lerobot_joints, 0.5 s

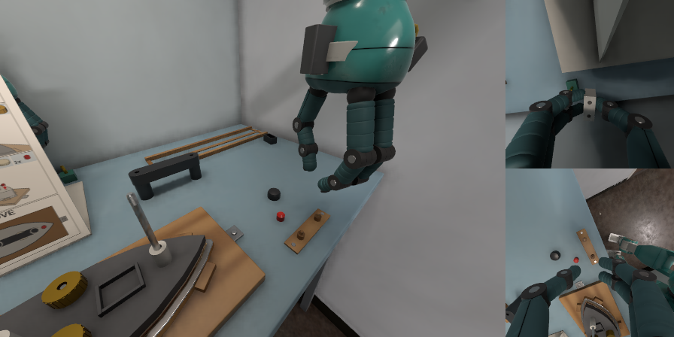R joints 117 58 -106 124 -80 62 70, 358 -121 118, -1 0 -100, -97 -24 1, 25, tips 0 -22 146, 12 21 147, -12 20 147. L joints 108 66 -122 74 -60 60 132, 549 389 83, 2 1 -100, -42 91 0, 11, tips 0 14 145, 12 -14 146, -12 -14 147. Torso joints 473. Base. Head -8 32. Camera 197 -13 226, 84 -12 -53, -14 -99 0
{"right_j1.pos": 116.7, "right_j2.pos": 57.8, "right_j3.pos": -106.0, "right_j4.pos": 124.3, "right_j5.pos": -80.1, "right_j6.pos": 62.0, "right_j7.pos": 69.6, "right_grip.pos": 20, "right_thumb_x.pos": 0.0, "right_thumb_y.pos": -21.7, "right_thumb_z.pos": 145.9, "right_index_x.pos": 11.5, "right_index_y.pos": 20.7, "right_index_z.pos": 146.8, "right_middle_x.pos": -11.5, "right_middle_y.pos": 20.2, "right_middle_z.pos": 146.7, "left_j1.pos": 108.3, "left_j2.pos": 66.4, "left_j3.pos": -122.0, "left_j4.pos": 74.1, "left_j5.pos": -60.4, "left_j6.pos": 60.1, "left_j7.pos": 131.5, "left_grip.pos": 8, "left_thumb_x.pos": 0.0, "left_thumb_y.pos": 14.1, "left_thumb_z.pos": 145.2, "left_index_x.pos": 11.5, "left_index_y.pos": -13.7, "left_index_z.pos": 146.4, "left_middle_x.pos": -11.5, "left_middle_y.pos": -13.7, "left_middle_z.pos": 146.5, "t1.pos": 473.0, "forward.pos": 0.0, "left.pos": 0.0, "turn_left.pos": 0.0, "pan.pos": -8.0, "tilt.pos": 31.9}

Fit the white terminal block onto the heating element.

{"right_j1.pos": 116.7, "right_j2.pos": 57.8, "right_j3.pos": -106.0, "right_j4.pos": 124.3, "right_j5.pos": -80.1, "right_j6.pos": 62.0, "right_j7.pos": 69.6, "right_grip.pos": 20, "right_thumb_x.pos": 0.0, "right_thumb_y.pos": -21.8, "right_thumb_z.pos": 145.9, "right_index_x.pos": 11.5, "right_index_y.pos": 20.9, "right_index_z.pos": 146.7, "right_middle_x.pos": -11.5, "right_middle_y.pos": 21.2, "right_middle_z.pos": 146.7, "left_j1.pos": 107.8, "left_j2.pos": 55.2, "left_j3.pos": -119.0, "left_j4.pos": 66.1, "left_j5.pos": -58.4, "left_j6.pos": 62.9, "left_j7.pos": 134.9, "left_grip.pos": 0, "left_thumb_x.pos": 0.0, "left_thumb_y.pos": -0.4, "left_thumb_z.pos": 138.8, "left_index_x.pos": 11.5, "left_index_y.pos": -2.4, "left_index_z.pos": 141.9, "left_middle_x.pos": -11.5, "left_middle_y.pos": -2.3, "left_middle_z.pos": 142.0, "t1.pos": 473.0, "forward.pos": 0.1, "left.pos": 0.0, "turn_left.pos": 0.0, "pan.pos": -8.1, "tilt.pos": 31.8}
